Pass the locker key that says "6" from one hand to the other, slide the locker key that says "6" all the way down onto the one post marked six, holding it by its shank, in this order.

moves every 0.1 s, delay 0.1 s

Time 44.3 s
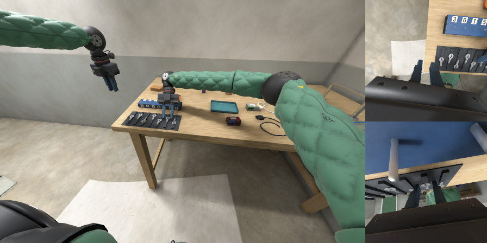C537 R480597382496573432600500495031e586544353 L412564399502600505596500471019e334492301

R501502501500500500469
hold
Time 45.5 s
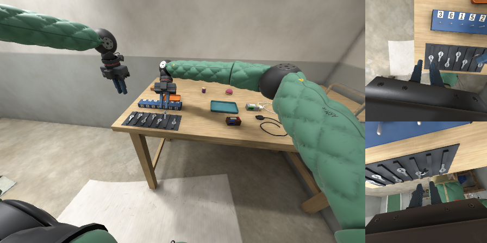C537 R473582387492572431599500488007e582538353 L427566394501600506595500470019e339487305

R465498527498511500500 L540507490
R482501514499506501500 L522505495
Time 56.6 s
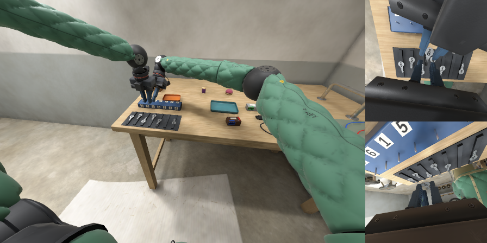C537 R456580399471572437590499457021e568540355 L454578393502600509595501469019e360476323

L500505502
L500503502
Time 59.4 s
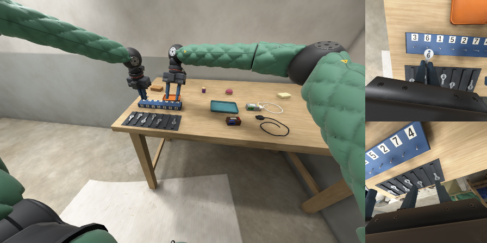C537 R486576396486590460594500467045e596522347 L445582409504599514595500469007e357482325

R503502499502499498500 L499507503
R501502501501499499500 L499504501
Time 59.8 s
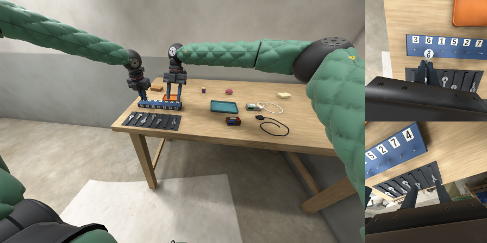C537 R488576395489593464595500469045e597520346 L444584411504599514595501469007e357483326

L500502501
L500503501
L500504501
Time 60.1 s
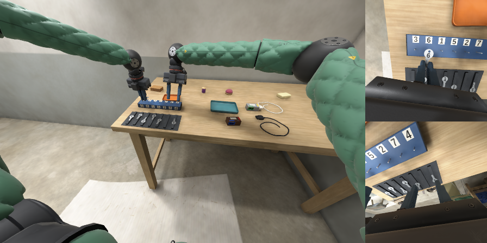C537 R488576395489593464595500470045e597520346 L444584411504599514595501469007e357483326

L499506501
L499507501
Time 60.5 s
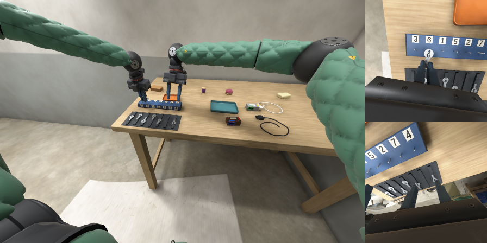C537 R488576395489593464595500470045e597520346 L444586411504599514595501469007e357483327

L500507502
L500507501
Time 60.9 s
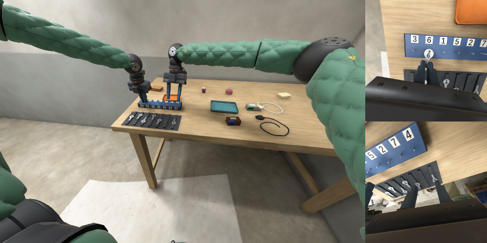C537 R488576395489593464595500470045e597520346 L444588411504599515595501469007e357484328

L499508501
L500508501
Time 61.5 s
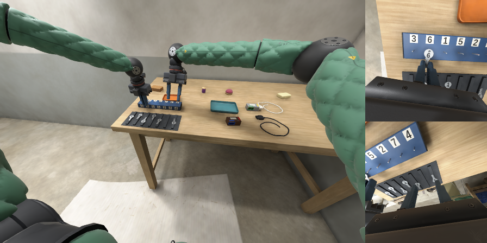C537 R488576395489593464595500470045e597520346 L444592411504599514595501469007e358485329

L499505501
hold
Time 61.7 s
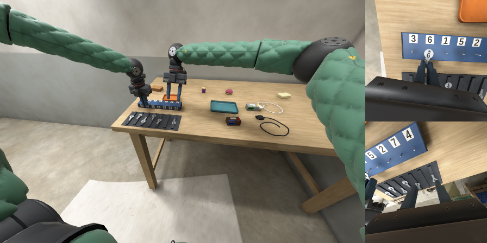C537 R488576395489593464595500470045e597520346 L444593411504599515595501469007e358485330

hold
L500502501
hold
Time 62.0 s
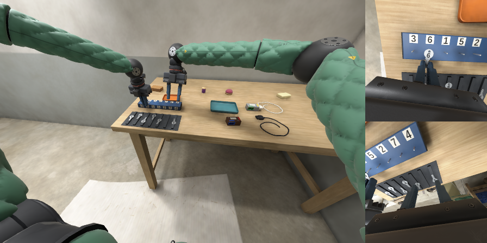C537 R488576395489593464595500470045e597520346 L444593411504599515595501469007e357485329

L500502501500500500500
hold
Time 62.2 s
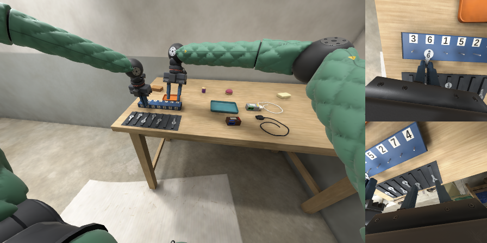C537 R488576395489593464595500470045e597520346 L444593411504599515595501469007e358485330

L499502501500500500519
hold
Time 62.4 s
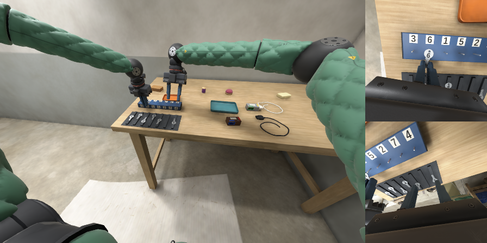C537 R488576395489593464595500469045e597520346 L444593411504599515595501469007e358485329

hold
L500502501
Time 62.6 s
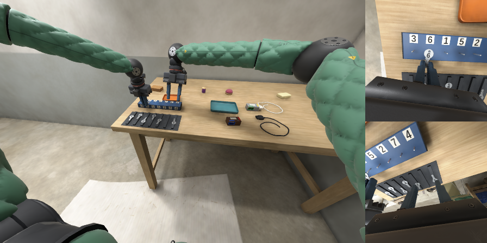C537 R488576395489593464595500470045e597520346 L444593411504599515595501469017e358485329

L500501501
L500498500
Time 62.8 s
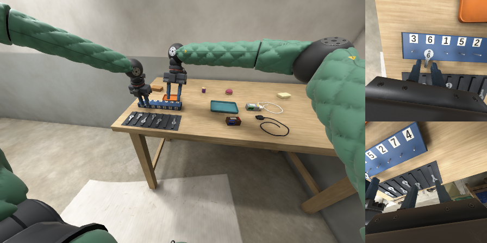C537 R488576395489593464595500470045e597520346 L444593411504599515595501469026e358485329

L499493499
L498484497
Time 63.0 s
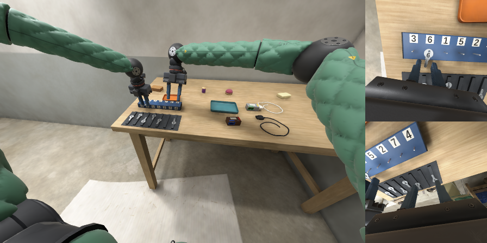C537 R488576395489593464595500470045e597520346 L444592411504599515595501469026e357485329

L496476496
L491470494
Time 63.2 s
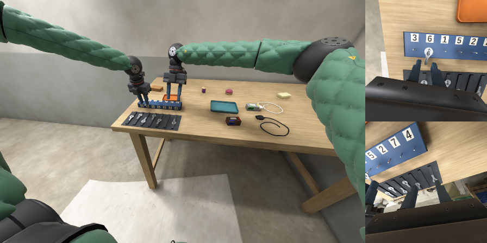C537 R488576395489593464595500469045e597520346 L444588410504599515595501469026e356484327

L485465493
L481465493
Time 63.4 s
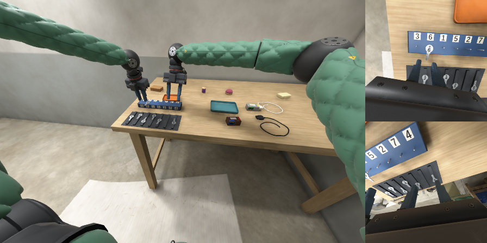C537 R488576395489593464595500469045e597520346 L443584409504599515595501469026e354483323

L480468494
L483474496
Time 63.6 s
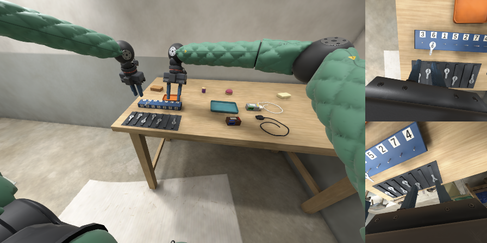C537 R488576395489593464595500469045e597520346 L438573406504599515595501469026e349482317

L487482497
L491489499
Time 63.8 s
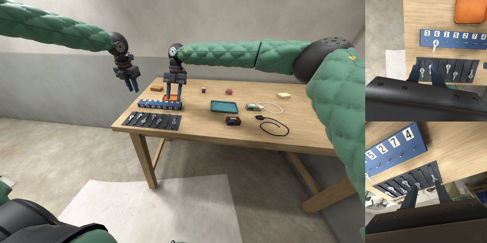C537 R488576395489593464595500470045e598520346 L434567405505599515595500469026e346483313

L495494500
hold
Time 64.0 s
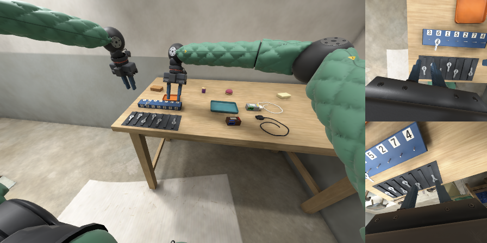C537 R488576395489593464595500470045e598520346 L432564405504599515595500469026e345483311

L499501501
hold
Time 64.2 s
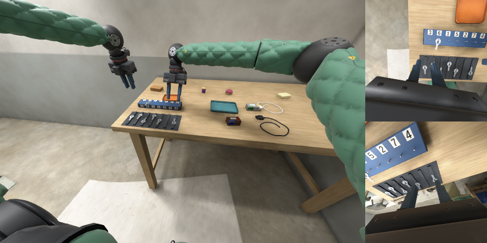C537 R488576395489593464595500469045e597520346 L432563404504599515595501469026e344483310

L500502501
hold
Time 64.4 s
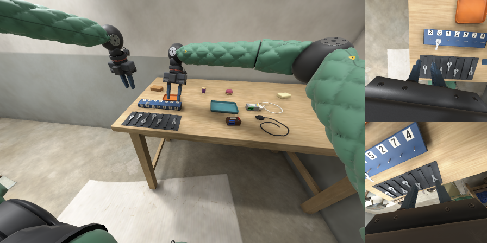C537 R488576395489593464595500470045e597520346 L431563404504599515595501469026e344483310

hold
hold
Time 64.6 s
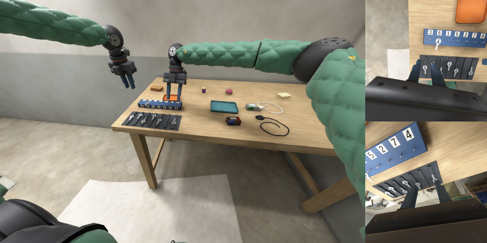C537 R488576395489593464595500470045e597520346 L432563404504599515595501469026e344483310

hold
hold
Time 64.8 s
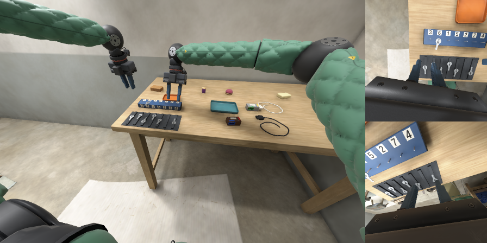C537 R488576395489593464595500470045e597520346 L432563404504599515595501469026e344483310

hold
hold
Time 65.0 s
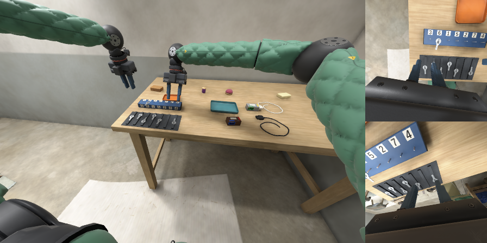C537 R488576395489593464595500470045e597520346 L432563404504599515595501469026e344483310

done
